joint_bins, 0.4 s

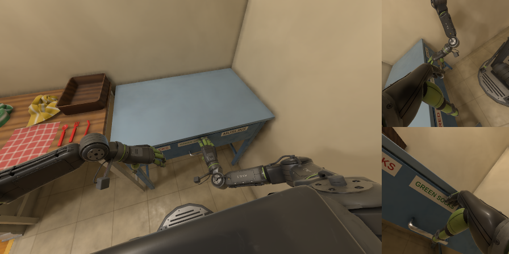R joints 24 40 -91 90 -63 -70 126, 437 -178 739, 70 1 -72, 72 -2 70, 94, tips 15 -10 124, 21 97 127, 5 102 125, -13 101 123, -27 98 106. L joints 60 53 -82 123 82 -52 -25, 328 92 904, -1 1 -100, -3 100 1, 96, tips 15 11 123, 21 -104 125, 4 -104 125, -13 -105 122, -28 -103 103. Torso joints 468. Base. Head -15 52. Camera 92 -20 1430, 59 -16 -79, -26 -97 0

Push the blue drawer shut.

119 145 128 159 130 119 115 255 128 128 128 128 130 127 128 131 126 128 130 129 127 131 127 128 128 128 129 128 128 129 255 128 128 128 128 128 128 128 128 128 128 128 128 128 128 128 128 128 128 128 128 128
